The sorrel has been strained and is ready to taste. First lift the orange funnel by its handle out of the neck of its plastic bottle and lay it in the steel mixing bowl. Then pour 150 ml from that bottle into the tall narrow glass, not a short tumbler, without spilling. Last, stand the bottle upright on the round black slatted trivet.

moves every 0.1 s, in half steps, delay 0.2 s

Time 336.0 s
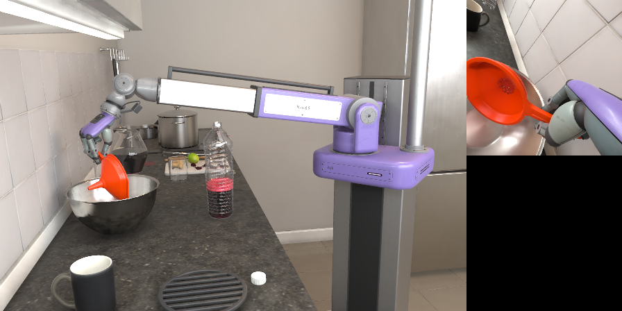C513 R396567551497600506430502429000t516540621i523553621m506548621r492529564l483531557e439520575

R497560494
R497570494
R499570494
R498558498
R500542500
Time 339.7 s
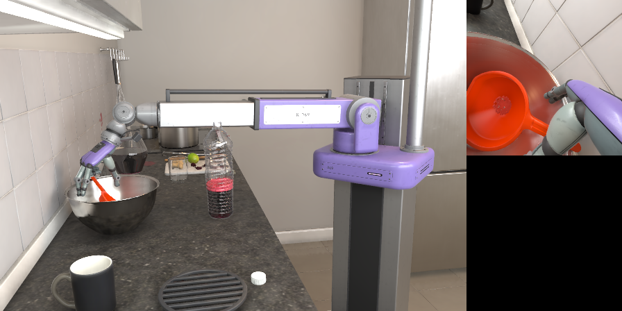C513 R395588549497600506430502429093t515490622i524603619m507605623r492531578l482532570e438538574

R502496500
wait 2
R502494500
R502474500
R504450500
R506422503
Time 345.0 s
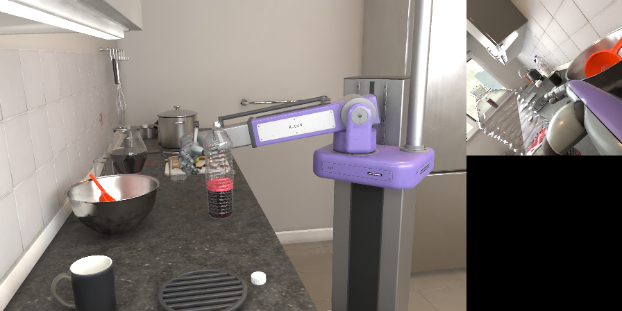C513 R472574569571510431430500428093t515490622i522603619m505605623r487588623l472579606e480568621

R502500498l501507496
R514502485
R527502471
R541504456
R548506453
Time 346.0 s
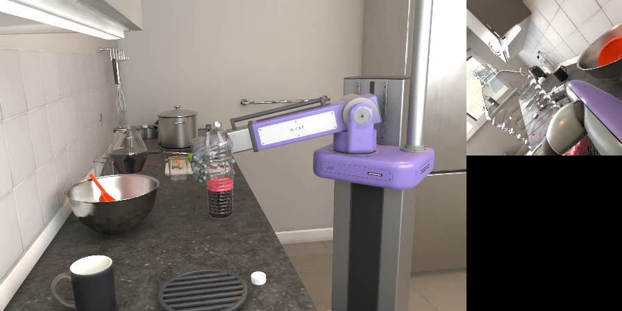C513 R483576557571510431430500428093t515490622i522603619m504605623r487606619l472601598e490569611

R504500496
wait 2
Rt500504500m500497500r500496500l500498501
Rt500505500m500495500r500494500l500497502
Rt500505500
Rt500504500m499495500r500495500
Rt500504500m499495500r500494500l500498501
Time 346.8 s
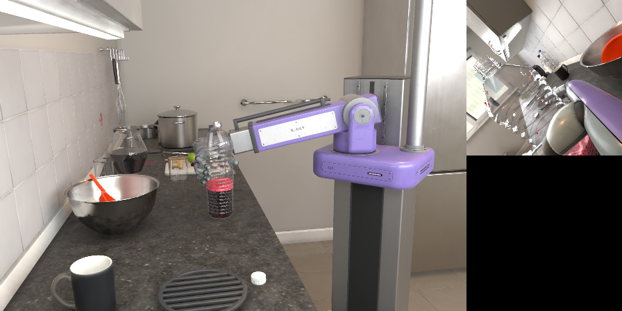C513 R485576555571510431430500428093t515493622i522603619m505602623r487602619l472600599e493570609

Rt500504500m500495500r500494500l500497502
Rt500505500m500495500r500495500
Rt500505500m500495500r500499500l501498501
Rt500504500m500495500l501497501
Rt500499500m500495500l501500500
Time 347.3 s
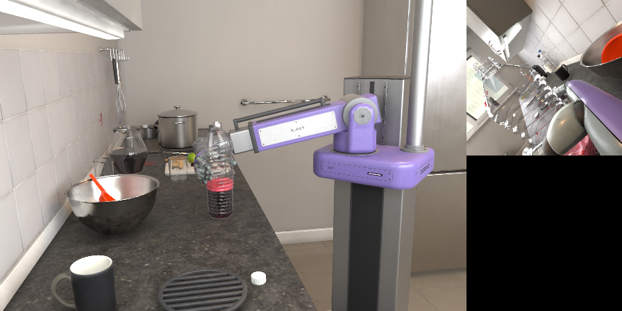C513 R485576555571510431430500428085t515499622i522603619m504595623r487594619l471596601e493570609

Rm500495500
Rt500505500i499497501m500499500r500498500l500502499
Rt501522500i499490503m500495500r500496501l499500500
Rt502536496i499483504m500490499r500494501l500499501
R500492500t502538494i500482503m500487499r500493501
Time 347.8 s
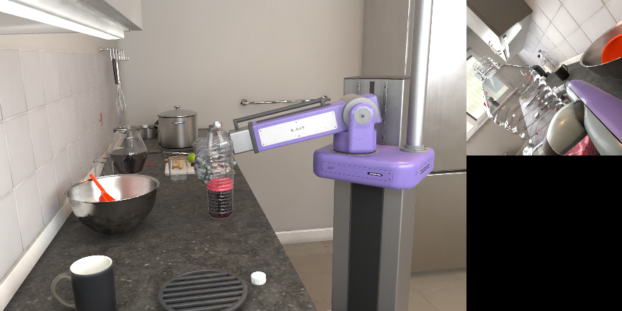C513 R485576555571510431430500428081t515500622i521603619m504590623r487594619l472596601e493570609

R500480500t502539493i500483503m500486499
R502468500t502538492m501486498l500499501
R502462500i500487502r501494500l500498501
R502462500
R500468500
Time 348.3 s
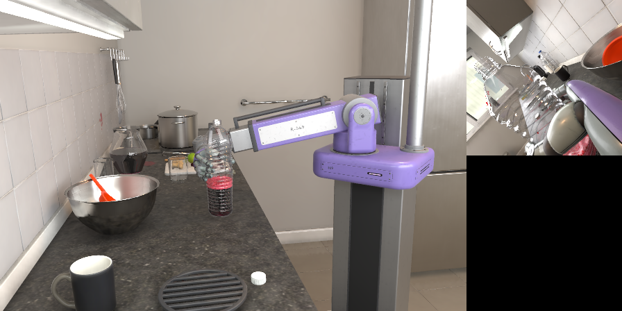C513 R485574555571510431430500428071t514506623i521596621m504588623r487591620l472595602e493567609

R502478500
R502488500
hold
hold
R500498500t504538492i500488502r500494500l500498501
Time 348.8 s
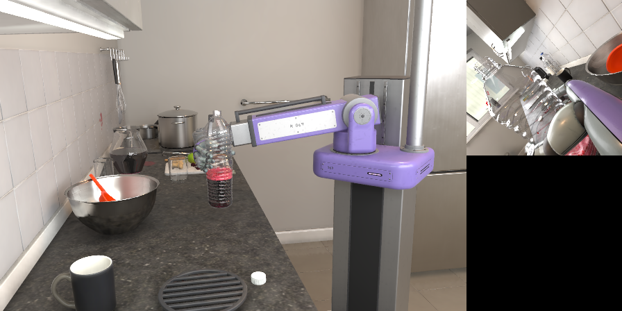C513 R485568555571510431430500428070t514506622i521594622m504587623r487590620l472594602e493562609

hold
R491500505503502494500
R481500512505508489500
R466500520508514481500
R457500525509518477500
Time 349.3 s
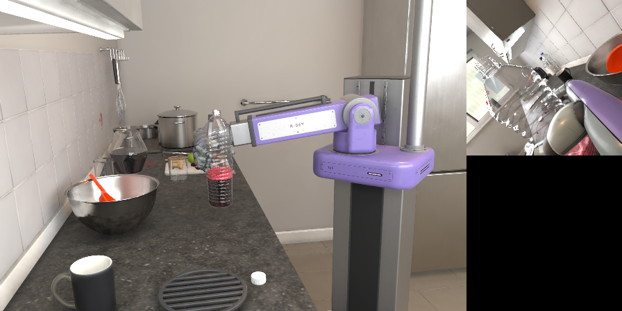C513 R485568555571510430430501429071t515506622i521595621m504587623r487590619l472593603e493562610

R450500531509520471500
R446500532510522469500
R444502534510524467500
R444502534512524467500
R444502532512524467500
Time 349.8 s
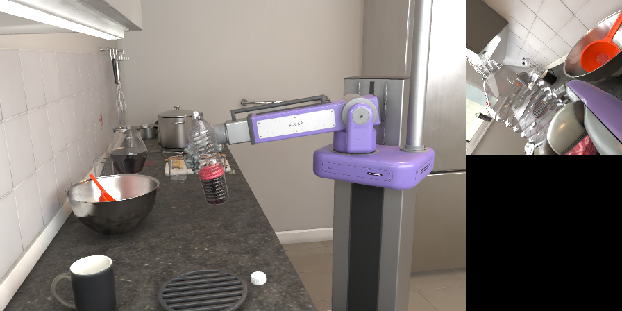C513 R474568561562501422423521440071t515506622i521595621m504587623r487590619l472592603e489562616

R444502532512522467500
R446504532510522467500
R446506532510522467500t503538492i501488502m500487499r501493500
R446506530512524467500
R446504530512524467500
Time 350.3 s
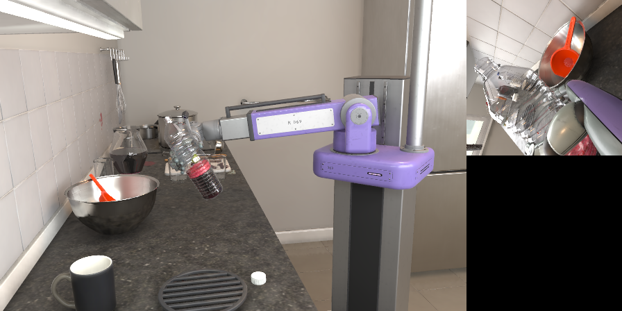C513 R459569569545494411422547457070t515506622i521595622m504587623r487590619l472593603e484559622

R448506528512522467500
R448508530510522467500
R448508530510522467500
R448508530512522467500
R448508528512522467500
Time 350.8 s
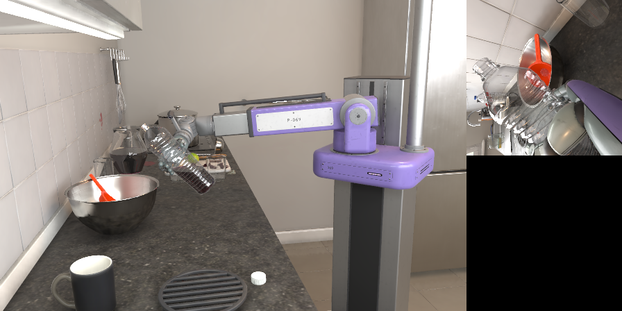C513 R445571576526493404432569476071t514506622i522595622m504587623r488590619l472593603e478556627

R448508528512522469500t505538492i500489502l499499501
R448510528510522469500
R451510527510522469500
R453508525510520469500
R459506522509518473500t506538492i499490502r500493501
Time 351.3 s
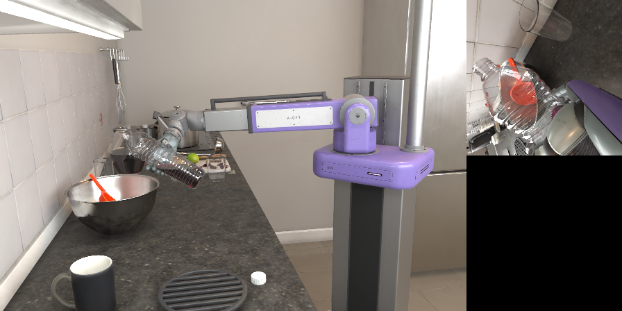C513 R431574583507497400449586494071t514506622i522595622m504587623r488590619l472593603e470553630

R470504517506514479500
R481502510506510487500
R489500505503506492500
hold
R502496500500500496500
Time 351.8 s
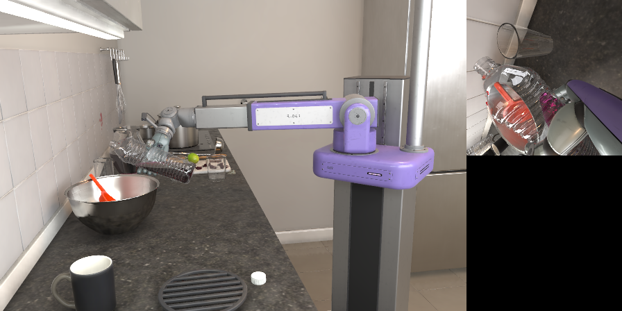C513 R422577588494503400466594505071t515506622i521596621m504587623r488590620l472593603e463550631

Rr500494500
R502496500
hold
R500496502499500494500
R498494504500496486500
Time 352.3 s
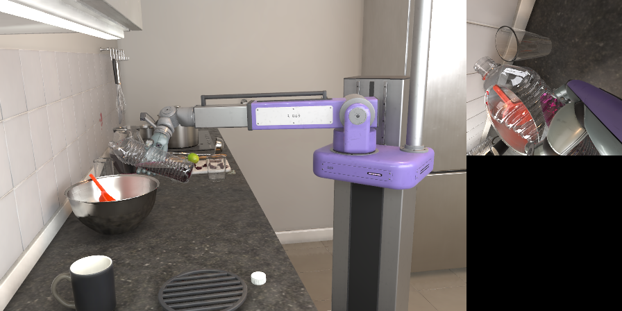C513 R421577588493504400467594506071t515506622i521596621m504587623r487590619l472593603e462549631

R495492506498496480500
R496490504498498480500
R498488502496500479500
R498486500496500479500
R496488500496500481500
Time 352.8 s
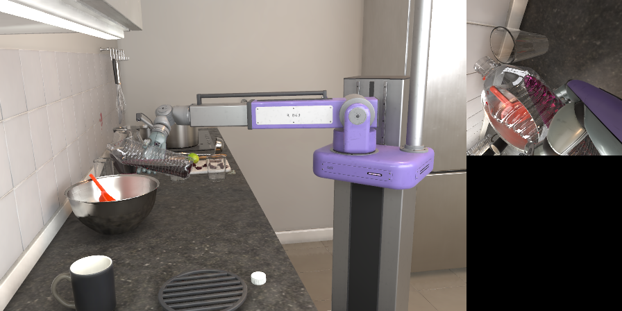C513 R420576589495503400476597504071t515506622i521596621m504587623r487590619l472593603e458548633

R498488500498500482500
R500486500498498484500
R500484500498500484500t502541490i499480502m500485498l500498501
R500486500498500486500
R502486498497500488500
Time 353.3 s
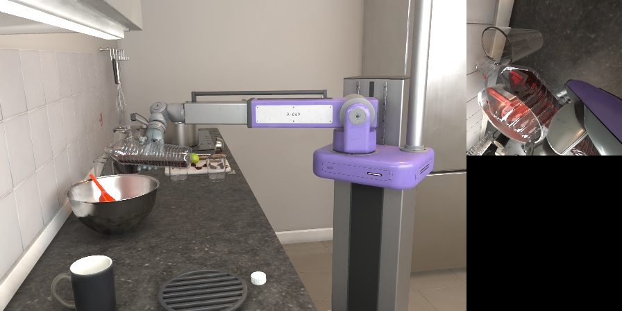C513 R419574589495502400491600502071t517506622i521596621m504587623r487590619l472593603e453545634

R502486498497500488500t502543489i500480502m500482498l500498501
R502486498497500488500
R502490500
hold
R502496500
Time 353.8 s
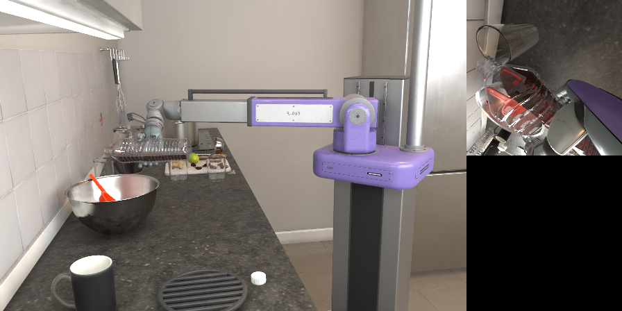C513 R419571589495500400502600500069t516506623i521594622m504587623r487590619l472592603e450543634

hold
hold
hold
hold
R504496498
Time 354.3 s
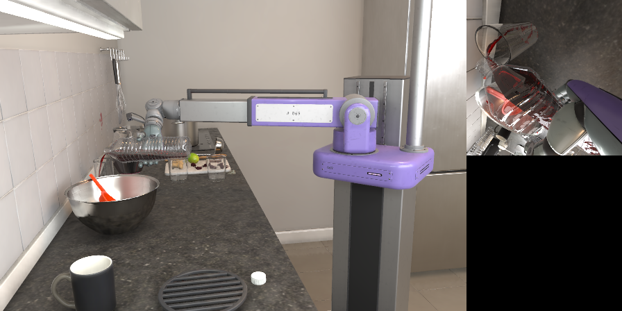C513 R419570589495500400503600500069t516506623i521595622m503586623r487589619l472591603e449543634

hold
hold
hold
hold
hold
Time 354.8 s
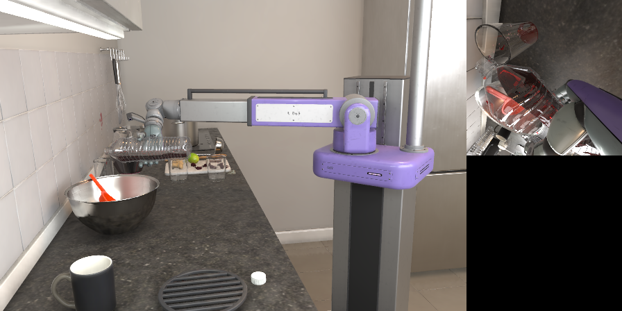C513 R419570589495500400503600500069t516506623i521594622m503586623r487589619l472591603e449543634

hold
hold
hold
hold
hold
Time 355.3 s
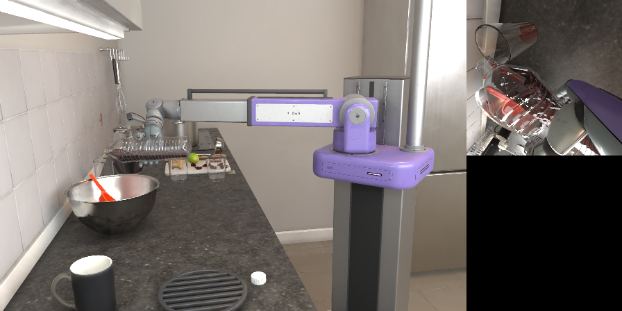C513 R419570589495500400503600500069t516506623i521594622m503586623r487589619l472591603e449543634

R502510500502500514500
R502520500507500531500
R502520500508500537500
R502508500506500533500
R502502498504500521500
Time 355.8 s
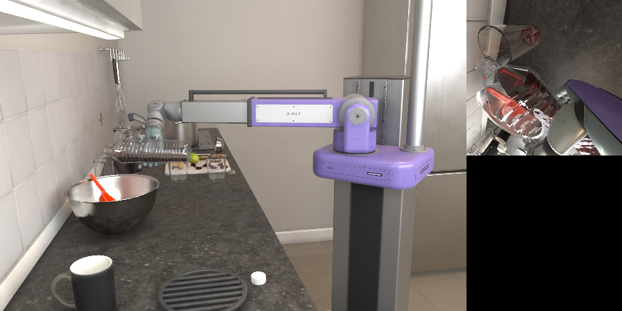C513 R419573589495501400494600501069t516506623i521594622m503586623r487589619l472591603e452545634

hold
hold
hold
R502496500
hold
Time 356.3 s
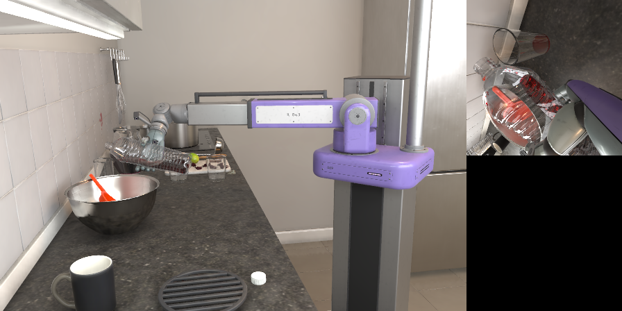C513 R419574589495503400478597504069t514506623i521594622m503586623r487590619l472592603e456546633

R502496500500500496500
hold
hold
hold
hold
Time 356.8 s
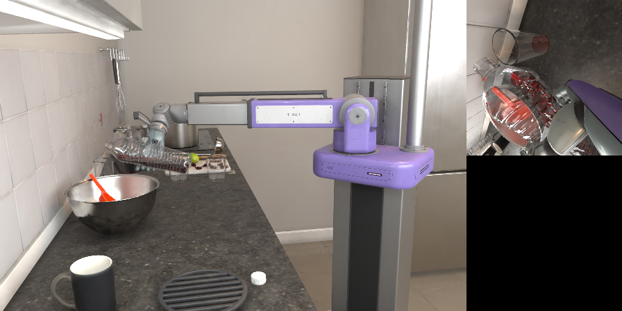C513 R419574589495503400479598504069t514506623i521594622m503586623r487590619l472592603e456546633

hold
hold
hold
hold
hold
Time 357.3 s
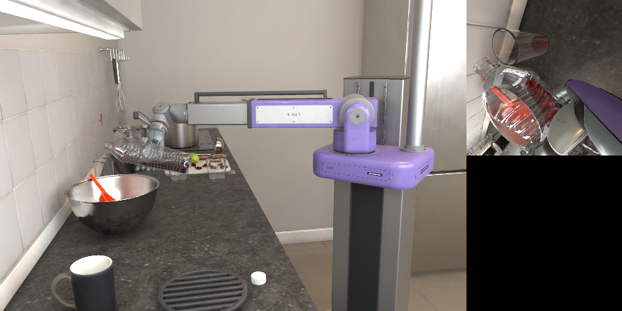C513 R419574589495503400479598504069t514506623i521594622m504586623r487590619l472592603e456546633

hold
hold
hold
hold
hold
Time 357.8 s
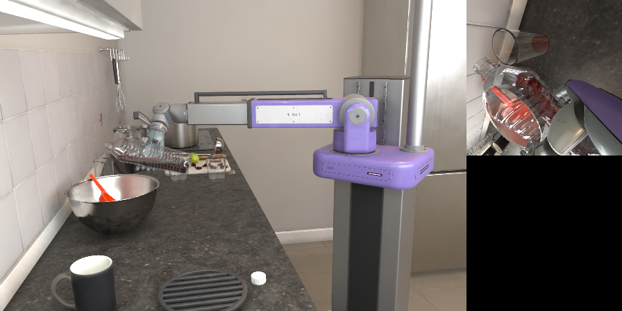C513 R419574589495503400479598504069t514506623i521594622m503586623r487590619l472592603e456546633

hold
hold
hold
R504500502499500492500
R504502504497500488500
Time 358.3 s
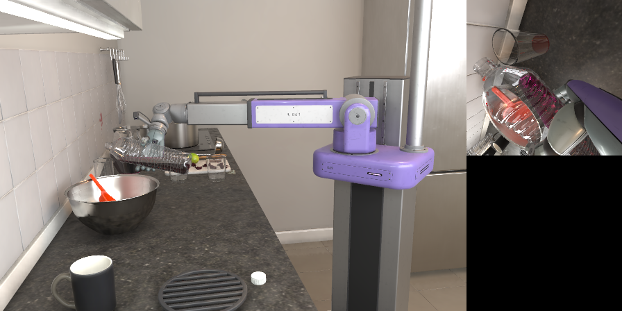C513 R419574589495503400479598504069t514506623i521594622m503586623r487590619l472592603e456546633

R504498504498500484500
R504490504498500484500
R504486504498500484500
R504486504498500486500
R504486504498498486500
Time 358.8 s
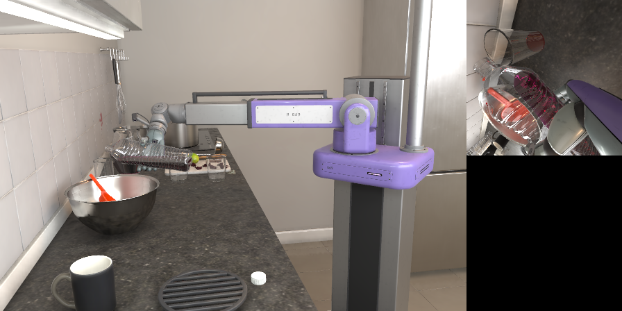C513 R419574590495502400487599503069t515506623i521594622m503586623r487590619l472592603e454546634

R504486504497498488500
R502488502497500488500
R502488500499500490500
R502490500499500490500
R502490500499500492500
